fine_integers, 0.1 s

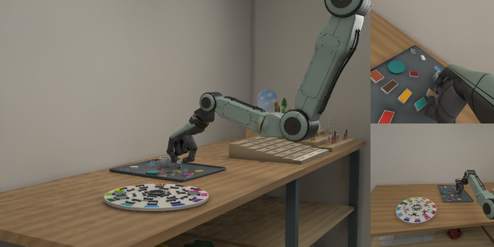R 693 -9 29, 0 0 -100, 100 -6 1, 4, tips 23 39 128, 24 72 131, 8 53 77, -14 50 68. Base. Camera -444 1566 364, 58 -81 -10, -82 -58 0
69275,-934,2938,22819,21525,37,449,2281,3893,12838,2420,7193,13097,836,5311,7689,-1351,5039,6823,0,0,0

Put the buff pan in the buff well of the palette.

67637,3408,3050,21085,23274,43,0,2335,4459,12628,2510,6632,12856,836,5351,7601,-1351,5222,6765,3,0,-5
